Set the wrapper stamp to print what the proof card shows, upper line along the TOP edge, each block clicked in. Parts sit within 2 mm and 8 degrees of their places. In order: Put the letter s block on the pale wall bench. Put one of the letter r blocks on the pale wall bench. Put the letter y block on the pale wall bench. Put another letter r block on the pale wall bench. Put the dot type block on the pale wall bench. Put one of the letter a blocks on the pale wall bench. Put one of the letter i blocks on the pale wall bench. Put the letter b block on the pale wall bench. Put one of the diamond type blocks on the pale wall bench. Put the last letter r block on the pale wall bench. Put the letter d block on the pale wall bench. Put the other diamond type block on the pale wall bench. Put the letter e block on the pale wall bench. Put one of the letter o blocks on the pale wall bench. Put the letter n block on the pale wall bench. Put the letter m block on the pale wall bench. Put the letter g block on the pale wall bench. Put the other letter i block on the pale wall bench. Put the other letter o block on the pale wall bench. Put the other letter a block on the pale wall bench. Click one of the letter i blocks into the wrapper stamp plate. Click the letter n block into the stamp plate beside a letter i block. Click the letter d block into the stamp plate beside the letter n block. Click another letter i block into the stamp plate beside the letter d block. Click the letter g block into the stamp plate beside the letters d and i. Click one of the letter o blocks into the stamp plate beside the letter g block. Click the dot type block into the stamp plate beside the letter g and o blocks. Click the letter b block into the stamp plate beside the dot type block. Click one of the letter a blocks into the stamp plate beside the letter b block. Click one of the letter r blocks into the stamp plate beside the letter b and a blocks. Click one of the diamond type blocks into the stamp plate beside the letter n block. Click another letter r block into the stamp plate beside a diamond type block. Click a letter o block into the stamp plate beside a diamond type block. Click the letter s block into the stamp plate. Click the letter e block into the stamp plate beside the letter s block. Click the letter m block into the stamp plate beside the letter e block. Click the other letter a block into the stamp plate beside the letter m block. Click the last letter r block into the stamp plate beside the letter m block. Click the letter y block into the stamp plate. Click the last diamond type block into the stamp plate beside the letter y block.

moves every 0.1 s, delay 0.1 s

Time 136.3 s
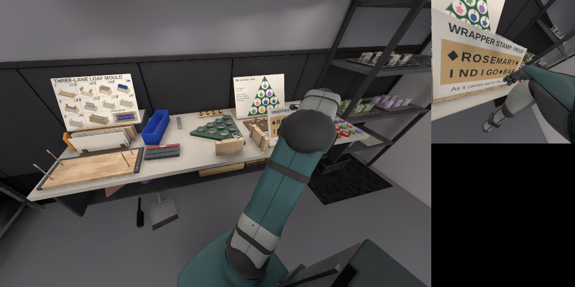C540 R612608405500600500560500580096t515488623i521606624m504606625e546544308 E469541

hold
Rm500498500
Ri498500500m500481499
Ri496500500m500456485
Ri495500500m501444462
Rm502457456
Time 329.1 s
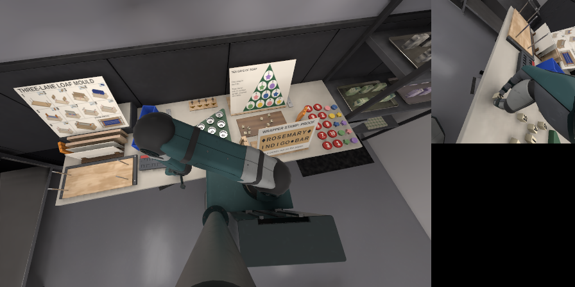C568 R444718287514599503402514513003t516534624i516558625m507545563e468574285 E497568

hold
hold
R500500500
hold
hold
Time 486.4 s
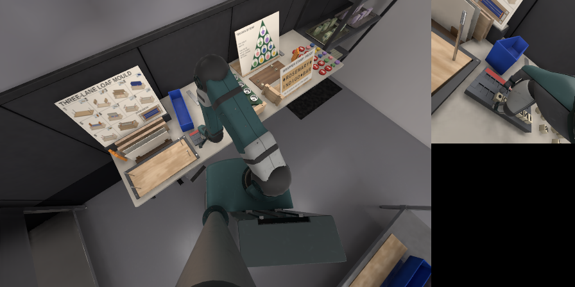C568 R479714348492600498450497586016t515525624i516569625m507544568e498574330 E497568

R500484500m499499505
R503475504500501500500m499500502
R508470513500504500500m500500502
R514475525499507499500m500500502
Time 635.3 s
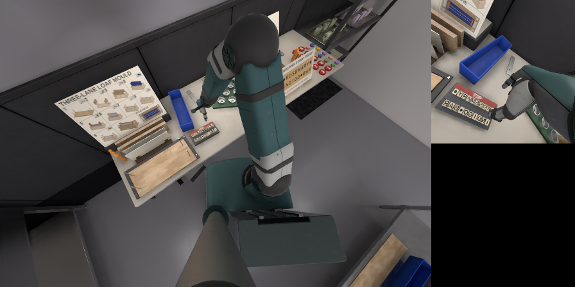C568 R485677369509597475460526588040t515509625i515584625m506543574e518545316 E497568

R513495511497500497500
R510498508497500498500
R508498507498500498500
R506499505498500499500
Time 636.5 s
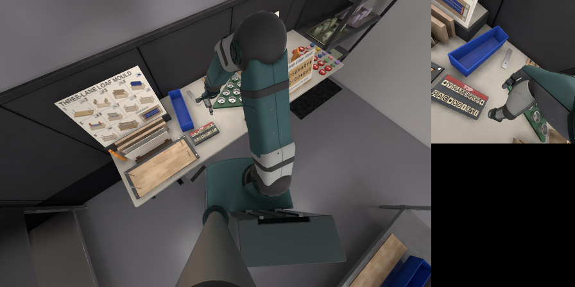C568 R491675374513595470461533586040t515509625i515584625m506543574e521546318 E497568

hold
hold
hold
hold
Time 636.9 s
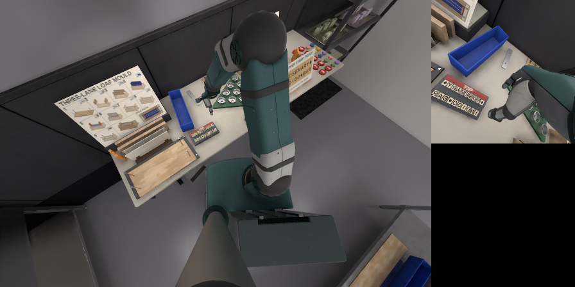C568 R491675374513595470461533586040t515509625i515584625m506543574e521546318 E497568

done
